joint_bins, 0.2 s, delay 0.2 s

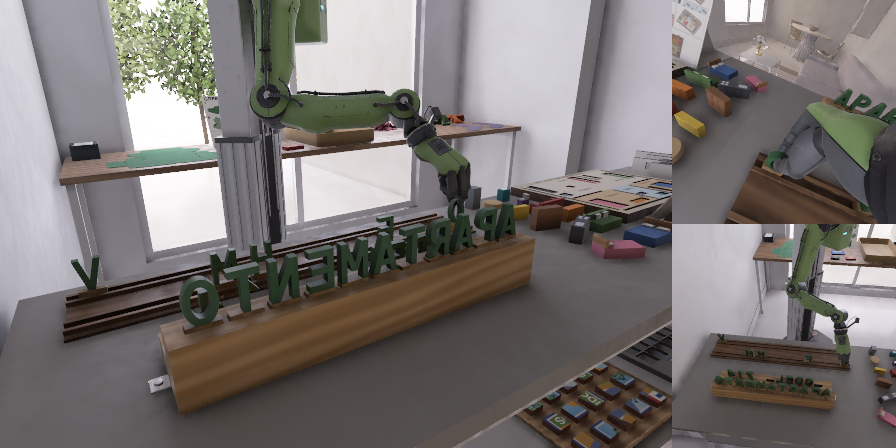R joints -5 24 98 -60 64, 476 -344 78, 20 17 -97, 64 -77 0, 3, tips 15 32 124, 16 56 125, 6 44 73, -10 40 65. Torso joints 826. Base. Camera 385 -1235 321, -18 93 -32, 98 18 -3

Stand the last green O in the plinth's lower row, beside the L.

119 143 138 131 144 0 128 128 128 128 128 128 128 128 128 128 128 128 128 128 128 128
